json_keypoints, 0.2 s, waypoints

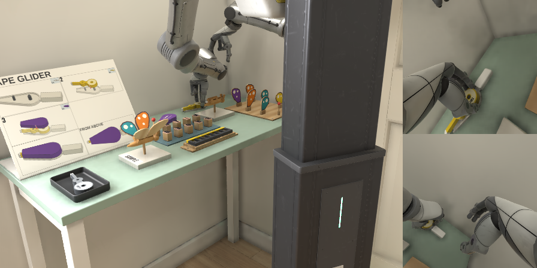R 755 -81 200, 0 0 -100, 88 47 0, 62, tips 12 12 134, 25 90 135, 7 90 135, -11 44 71. L 725 26 23, 1 3 -100, -100 8 -1, 36, tips 14 -22 134, 26 -71 135, 7 -78 135, -12 -46 60. Base. Camera -818 555 465, 89 -30 -34, -33 -94 -4
{"right": {"points": [754.2, -80.9, 320.3, 718.5, -100.2, 200.2, 790.7, -61.9, 200.4], "thumb": [12.2, 11.8, 133.7], "index": [25.4, 89.9, 135.1], "middle": [6.8, 89.7, 135.3], "ring": [-10.8, 43.7, 71.3]}, "left": {"points": [723.2, 22.8, 142.9, 696.7, 28.6, 22.7, 752.6, 24.3, 23.3], "thumb": [13.9, -22.2, 134.0], "index": [25.9, -70.7, 135.3], "middle": [6.8, -78.1, 135.5], "ring": [-11.6, -46.3, 59.9]}, "base": [0.0, 0.0, 0.000]}

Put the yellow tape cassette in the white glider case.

{"right": {"points": [754.6, -80.9, 320.1, 718.8, -100.3, 200.0, 791.1, -61.9, 200.2], "thumb": [11.9, 11.9, 133.7], "index": [25.4, 89.7, 135.1], "middle": [6.9, 90.4, 135.2], "ring": [-10.7, 43.2, 70.7]}, "left": {"points": [723.1, 23.0, 140.5, 694.0, 29.2, 20.5, 753.8, 24.7, 20.7], "thumb": [13.7, -20.1, 133.4], "index": [25.8, -74.4, 135.2], "middle": [6.8, -81.4, 135.6]}}
